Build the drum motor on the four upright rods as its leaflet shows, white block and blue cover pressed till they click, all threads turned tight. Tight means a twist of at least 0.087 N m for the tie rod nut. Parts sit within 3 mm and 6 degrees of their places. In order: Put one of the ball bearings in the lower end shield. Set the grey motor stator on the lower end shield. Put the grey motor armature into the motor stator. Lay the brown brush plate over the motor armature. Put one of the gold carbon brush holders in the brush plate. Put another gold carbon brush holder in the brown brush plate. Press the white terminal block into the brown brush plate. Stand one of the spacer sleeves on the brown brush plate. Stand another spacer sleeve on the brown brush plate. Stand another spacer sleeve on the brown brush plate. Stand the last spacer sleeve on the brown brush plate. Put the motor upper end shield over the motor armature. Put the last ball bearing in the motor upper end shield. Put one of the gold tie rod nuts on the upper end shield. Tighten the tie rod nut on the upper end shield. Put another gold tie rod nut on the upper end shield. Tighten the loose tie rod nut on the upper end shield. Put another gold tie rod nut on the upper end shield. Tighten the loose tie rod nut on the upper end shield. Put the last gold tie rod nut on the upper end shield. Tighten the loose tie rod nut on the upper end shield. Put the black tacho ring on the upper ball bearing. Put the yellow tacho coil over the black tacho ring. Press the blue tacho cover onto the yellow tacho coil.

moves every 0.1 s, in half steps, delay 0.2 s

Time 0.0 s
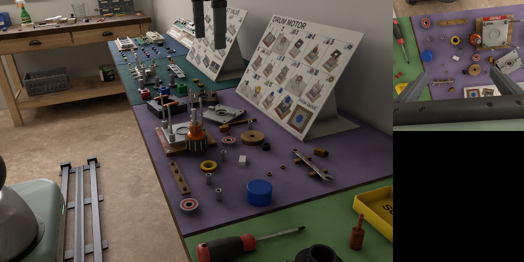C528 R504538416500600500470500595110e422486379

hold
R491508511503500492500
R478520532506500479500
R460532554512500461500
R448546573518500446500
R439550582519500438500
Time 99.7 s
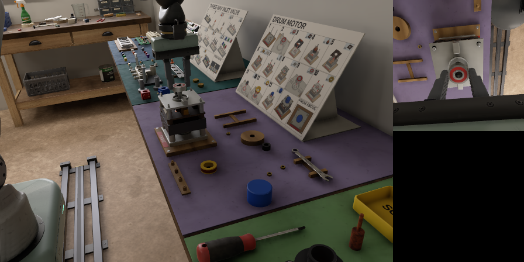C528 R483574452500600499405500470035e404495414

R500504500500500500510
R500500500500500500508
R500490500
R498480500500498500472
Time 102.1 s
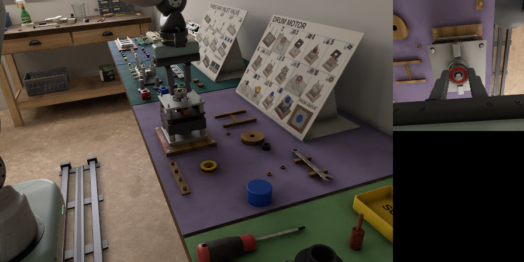C528 R484579452500600501405501469033e405496415

hold
hold
hold
R500508500
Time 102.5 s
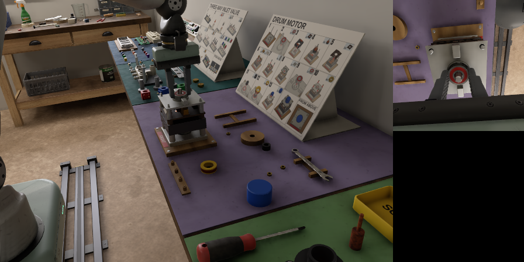C528 R484580452501600501405501469033e405496415

R500496500
R498492500
R498492498
hold
hold
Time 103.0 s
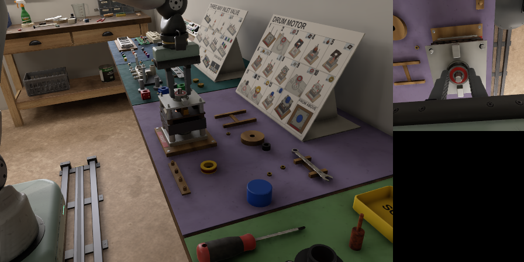C528 R484580452500600500405500469033e405496415

R500498500
R500504500500500500512
hold
hold
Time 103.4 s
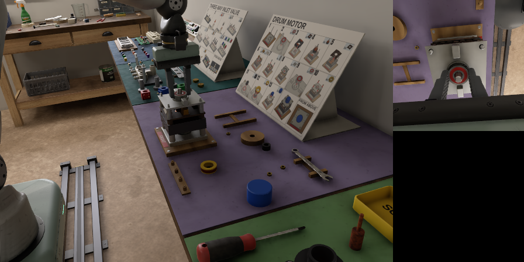C528 R484580452500600500405500469036e405496415

hold
R500500500
R500486500e496500502
R500472500e494496497
R500478500
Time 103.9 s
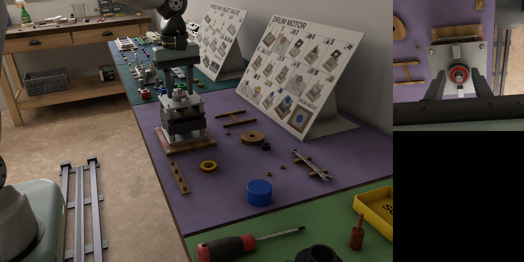C528 R484579452500600500405500469045e405496415

hold
hold
R500500500500500500471
hold
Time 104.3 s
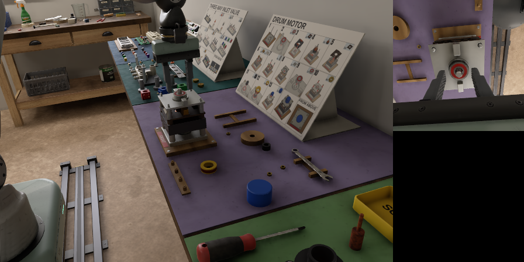C528 R484576452500600500405500469045e404495414

hold
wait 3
R498506504
R497512506
R498512504
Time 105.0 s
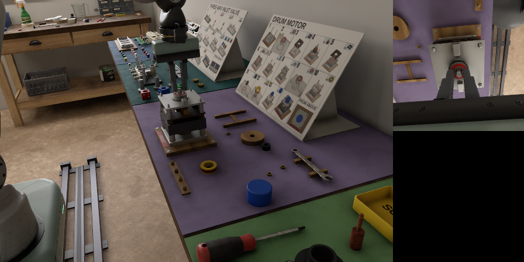C528 R484576452500600500405500469016e404495415

R500510500
R500510500
R500514500
R500518500
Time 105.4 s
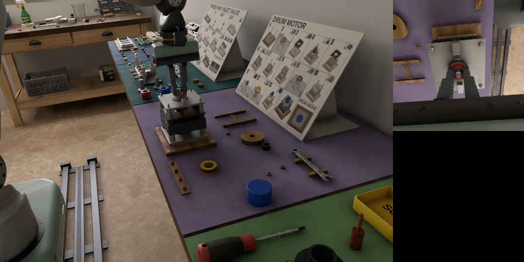C528 R483578453500600500405500469016e404496415

R500520498
R500524498
R500530498
R500534500
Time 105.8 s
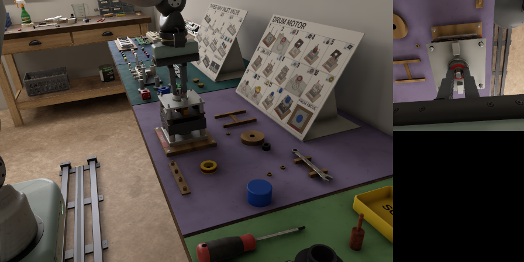C528 R483578453500600501405501469016e405496415

R500532500
hold
hold
R500512498
R500496498
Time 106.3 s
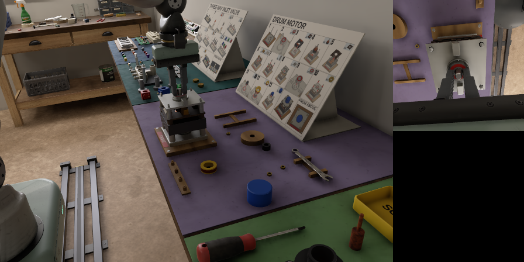C528 R483579453500600500405500469016e405496416

R500492498
hold
hold
hold
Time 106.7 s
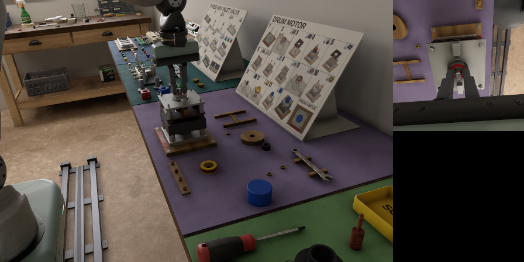C528 R483578453500600500405500469016e405496415

R500472500e494498497
R504450496
R527462475500492500500
R554492448500486500504
R568524433500484500500e544506499
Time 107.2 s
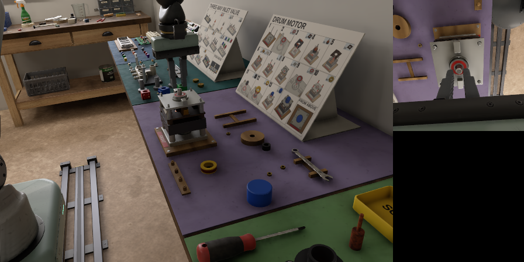C528 R484571452500600500405500468016e406494413

R570544429500482500500e551514508
R574556430500480500500e557518508
R574556428500480500500e564520507
R574554428500480500500e566524503
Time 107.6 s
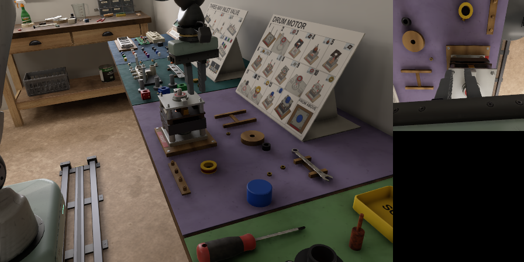C528 R499577437500600500410500456020e417497413

R574554428500480498500e568526499
R574556428500482498500e571530496
R572556427500482500500e575532492
R572554427500482500500e576536488
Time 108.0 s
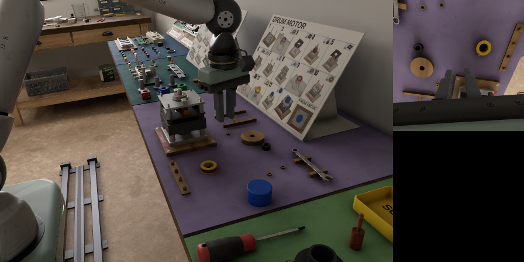C528 R516589421500600500418500443020e432503413

R568550433500482498500e572536486
R554540448500486498500e556530486
R536528464500490500500
R518514482
